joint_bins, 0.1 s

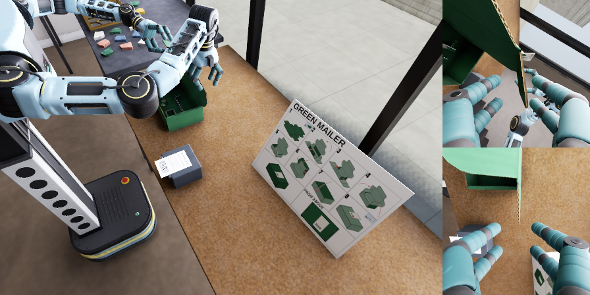R joints 80 28 -66 68 75 -105 37, 573 -189 1038, -4 0 -100, 100 0 -4, 40, tips 18 -28 131, 19 28 131, -19 28 131, -19 -28 131. L joints 51 61 -66 103 -34 30 -52, 531 99 1042, 36 -90 -23, 52 -1 85, 40, tips 18 28 131, 19 -28 131, -19 -27 131, -19 27 131. Torso joints 740. Base. Camera 271 -880 1629, 28 54 -79, 88 -47 -1

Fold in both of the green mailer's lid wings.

128 128 128 128 128 128 128 91 128 128 128 128 128 128 128 128 128 128 128 128 126 134 130 131 131 130 127 94 128 128 128 128 128 128 128 128 128 128 128 128 128 128 128 128
